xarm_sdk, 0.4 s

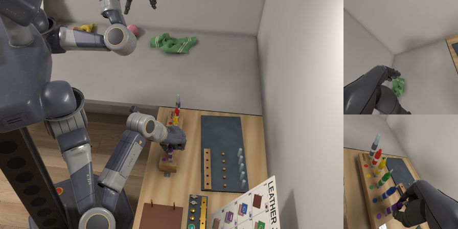R 392 -242 114, 1 0 -100, 99 16 1, 5, tips 17 32 125, 16 59 125, 7 44 70, -10 42 61, -22 41 56. L 477 262 382, 0 0 -100, -100 0 0, 96, tips 15 12 123, 21 -106 124, 4 -106 125, -13 -107 122, -28 -104 102. Base. Camera 97 -908 1041, 28 63 -72, 91 -40 0
right.set_servo_cartesian([392.0, -242.2, 114.0, 179.6, 0.2, 99.0])
right.set_gripper_position(40)
right.move_thumb(17.1, 31.9, 124.8)
right.move_index(16.4, 58.5, 125.4)
right.move_middle(6.9, 44.4, 69.5)
right.move_ring(-9.9, 42.3, 61.4)
right.move_little(-21.7, 40.7, 55.7)
left.set_servo_cartesian([477.4, 262.2, 381.6, 180.0, 0.0, -90.0])
left.set_gripper_position(850)
left.move_thumb(15.1, 12.0, 123.1)
left.move_index(21.1, -105.7, 124.2)
left.move_middle(4.0, -106.2, 125.3)
left.move_ring(-12.5, -106.9, 121.5)
left.move_little(-28.1, -104.4, 102.2)
base.move(0.0, 0.0, 0.0)

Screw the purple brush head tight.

right.set_servo_cartesian([392.1, -242.0, 113.9, 179.6, 0.2, 99.0])
right.set_gripper_position(96)
right.move_thumb(8.8, 29.1, 124.8)
right.move_index(23.4, 63.0, 125.3)
right.move_middle(6.8, 44.3, 69.6)
right.move_little(-21.2, 40.8, 55.4)
base.move(0.1, 0.0, 0.0)
